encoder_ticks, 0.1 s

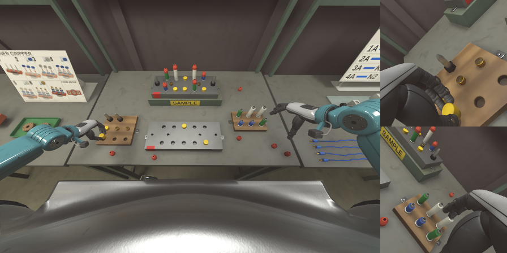R joints -17 54 18 131 53 -71 12, 360 -367 202, 0 0 -100, 98 20 0, 96, tips 15 -12 123, 23 106 124, 6 106 125. L joints -16 69 -11 105 42 -33 30, 377 443 68, 1 0 -100, -100 4 -1, 16, tips 15 -30 124, 24 -60 125, 6 -62 125. Torso joints 446. Base. Head 0 60. Camera 96 0 636, 50 0 -87, 0 -100 0
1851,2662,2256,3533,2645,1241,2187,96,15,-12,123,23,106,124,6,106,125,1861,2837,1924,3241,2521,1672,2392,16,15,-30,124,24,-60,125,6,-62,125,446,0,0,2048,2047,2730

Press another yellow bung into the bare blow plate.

1851,2662,2255,3533,2645,1241,2187,96,15,-12,123,23,106,124,6,106,125,1880,2812,1917,3338,2469,1586,2422,1,17,-49,118,23,-52,122,6,-54,121,446,0,0,2048,2048,2730
